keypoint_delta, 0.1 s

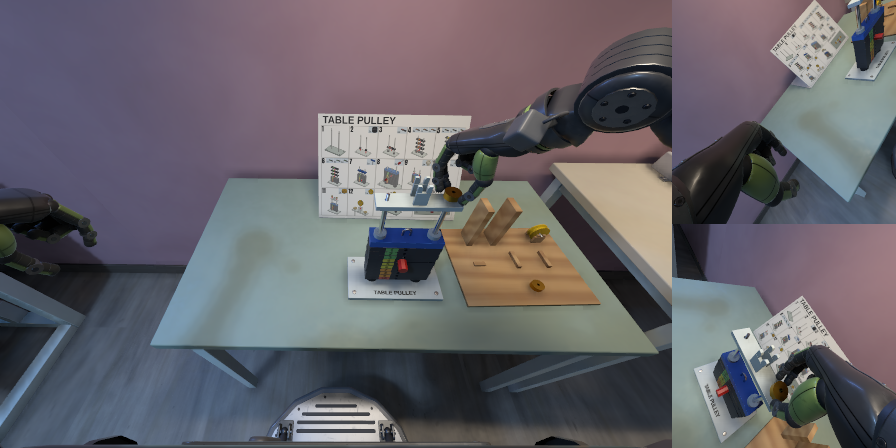R 201 282 325, 1 100 -1, -50 1 86, 28, tips 15 26 124, 24 68 126, 6 68 125, -10 40 66, -21 39 59. L -395 307 213, 1 100 0, -43 1 -90, 23, tips 15 -20 125, 15 -74 125, 6 -43 74, -10 -40 66, -21 -39 60. Base. Head 0 49. Camera 584, 0 75 66, 100 0 0

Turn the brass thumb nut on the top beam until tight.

R500500499500501511499500494t500503500i500497499m500497500r500500500l500500500 L500500500502500504498500496t500500500i500500500m500500500r500500499l500500500 B500500500
